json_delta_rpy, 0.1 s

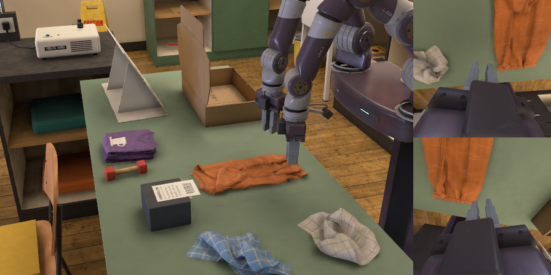R 382 -82 106, 1 -1 -100, 44 -90 1, 19. L 397 121 112, 1 1 -100, -31 -95 -2, 19. Base. Camera 936 1232 815, -23 -86 -47, -97 26 -1

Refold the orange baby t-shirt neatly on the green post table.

{"right": {"position": {"x": -2.4, "y": -1.1, "z": 0.1}, "rotation": {"roll": -0.1, "pitch": -0.2, "yaw": 2.5}, "grip": 0.22}, "left": {"position": {"x": -1.3, "y": -3.5, "z": -0.3}, "rotation": {"roll": 0.0, "pitch": 0.0, "yaw": -3.6}, "grip": 0.22}}
